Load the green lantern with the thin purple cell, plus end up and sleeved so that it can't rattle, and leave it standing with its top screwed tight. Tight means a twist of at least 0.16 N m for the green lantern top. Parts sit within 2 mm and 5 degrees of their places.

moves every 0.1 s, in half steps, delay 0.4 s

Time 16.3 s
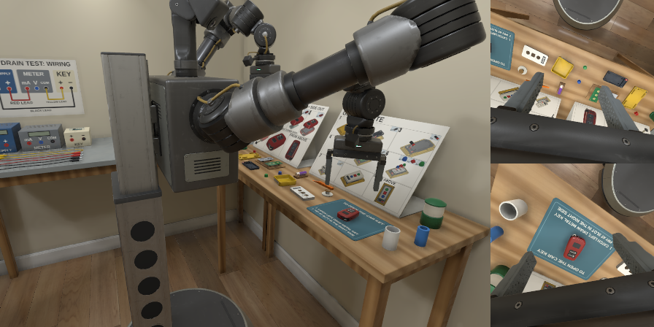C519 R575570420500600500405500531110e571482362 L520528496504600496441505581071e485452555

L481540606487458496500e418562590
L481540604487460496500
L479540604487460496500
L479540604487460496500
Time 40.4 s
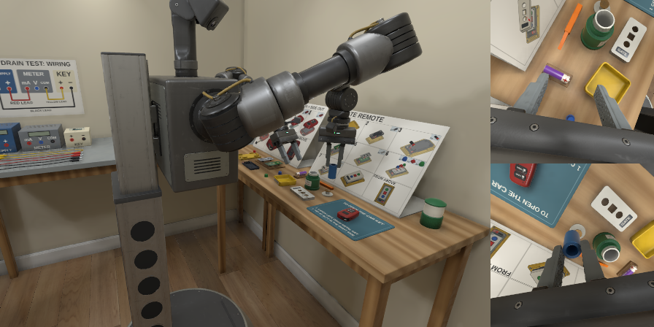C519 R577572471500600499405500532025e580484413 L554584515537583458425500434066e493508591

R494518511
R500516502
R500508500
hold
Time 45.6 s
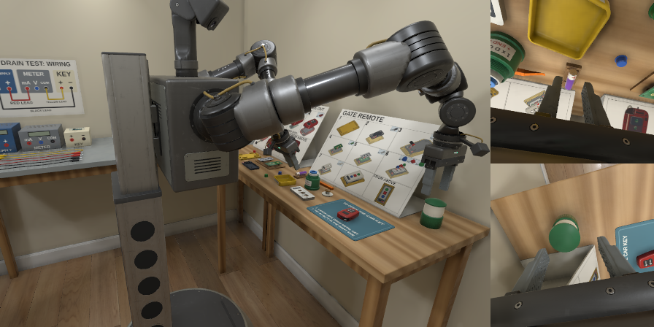C519 R636575424499600500410499456070e584491392 L554589512545587522456500590029e522486539

hold
hold
hold
hold
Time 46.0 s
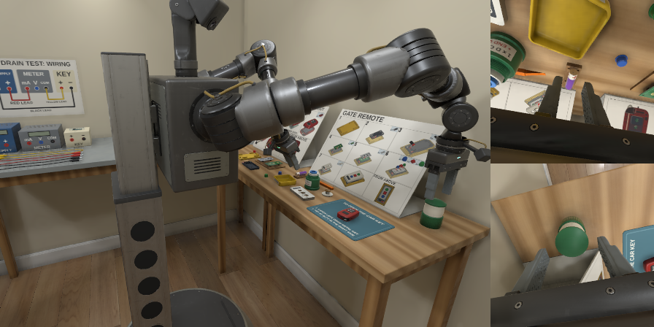C519 R637578424499600500410500455070e585494394 L554589512545587522456500590029e522486539

R500498502
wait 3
L502514502
L506528503
L506536503
R500500502 L506534503
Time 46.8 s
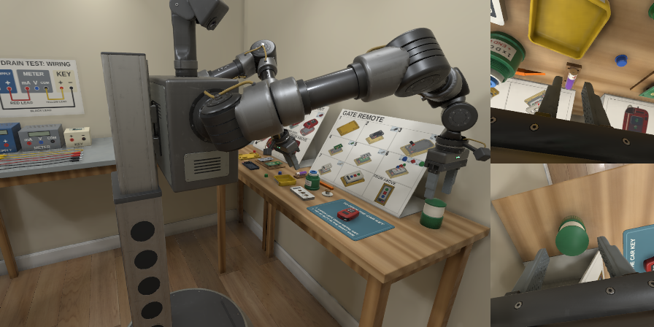C519 R637578425500600500410500455070e585494394 L554589512545587522456500590029e522486539

L506528503
L504524503e507516495
L502514502
hold
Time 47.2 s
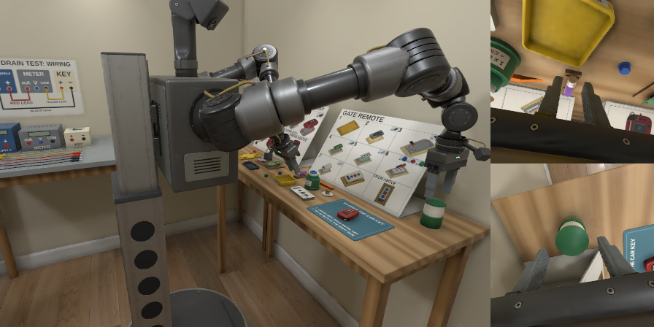C519 R637578425500600500410500455070e585494394 L555594512545587522456500590029e523490539

hold
L500500502500498500480
hold
L500500500500500500500
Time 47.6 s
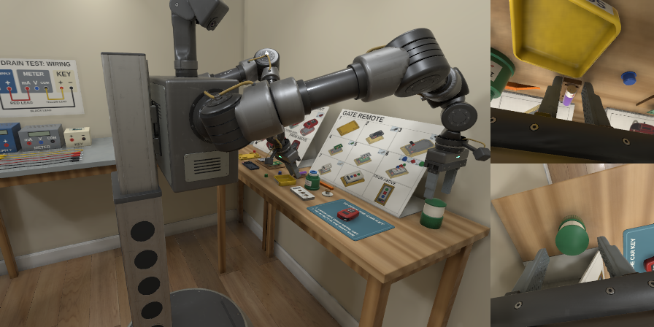C519 R637578425500600500410500455070e585494394 L556598513545587522456500590029e525493539

hold
hold
L500500500500500500494
hold
hold
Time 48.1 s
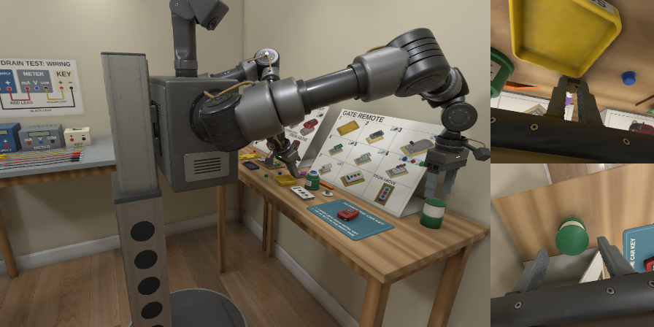C519 R637578425500600500410500455070e585494394 L556598513545587522456500590013e525493539

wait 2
L500476498
L501454496496498499500
L506446487476488498500
L510452477454478498500
L514456474439470500500
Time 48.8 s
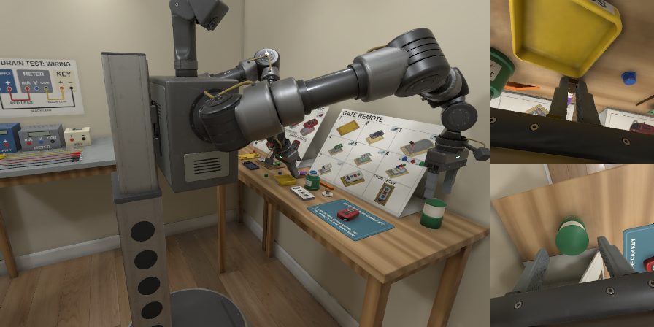C519 R637578425500600500410500455070e585494394 L556597513545587522456500590012e524492539

R500500502 L515458470435468502500
L516460466434466505500
L516462464436468510500
L516464466435468516500
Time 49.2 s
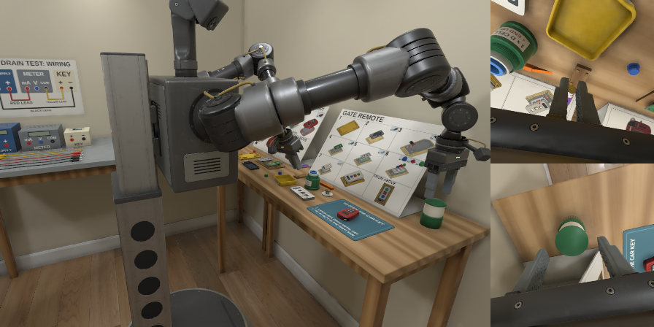C519 R637578425500600500410500456070e585494394 L558587509543590506445522581012e518488553

L515466468436470518500
L513468468436470522500e468548560
L513470468437470524500
L513470468438472530500
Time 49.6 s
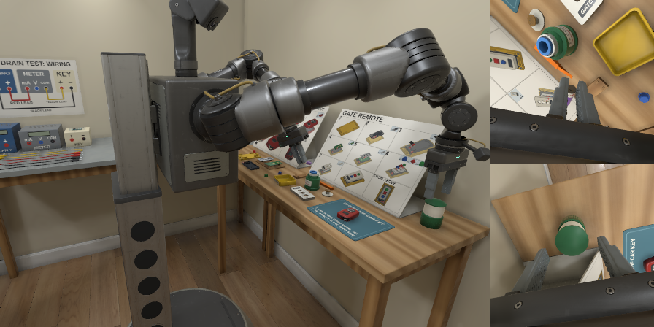C519 R637578425500600500410500455070e585494394 L561580503541589480430545555012e511492567

L513472468442476535500
L513474470443478539500
L513474470445480542500
L511478471449482540500
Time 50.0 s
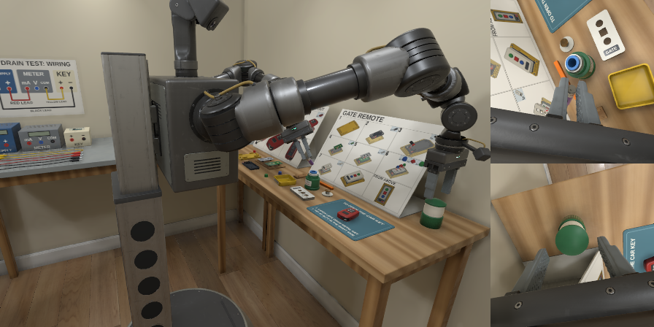C519 R637578425500600500410500455070e585494394 L564573496533578447412546513012e504504581

L508482473453486539500
L508490479462490532500
L506496487474494522500
L503510492488496512500
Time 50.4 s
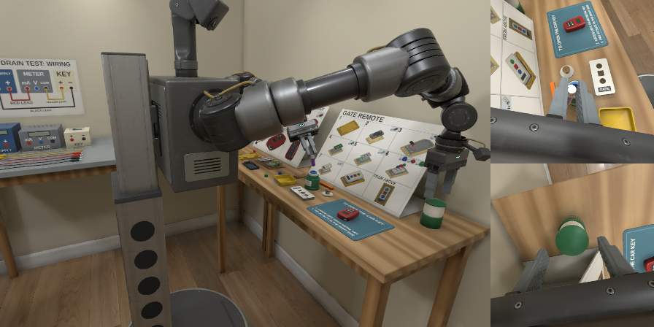C519 R637578425500600500410500455070e585494394 L566569491524564427404524490012e503513584

L501516496495498503500
L498516498
hold
hold
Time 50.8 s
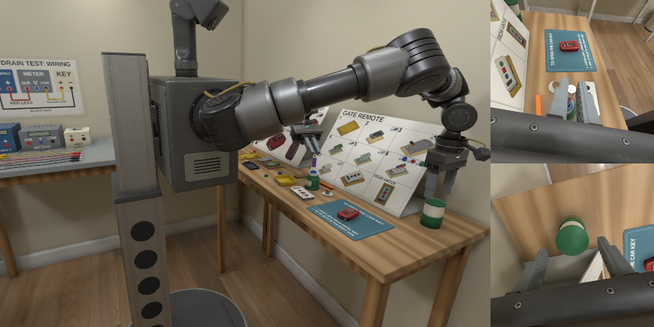C519 R637578425500600500410500455070e585494394 L567567487517550415402501481012e504524584

hold
L500506500
L500512500
L500516500
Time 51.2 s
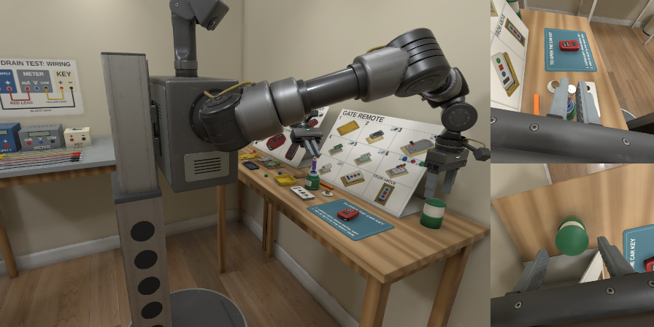C519 R637578425500600500410500455070e585494394 L567570487517550415402500480012e504527584

L500514500
L498518500
L498524500
L500530500
L500532500
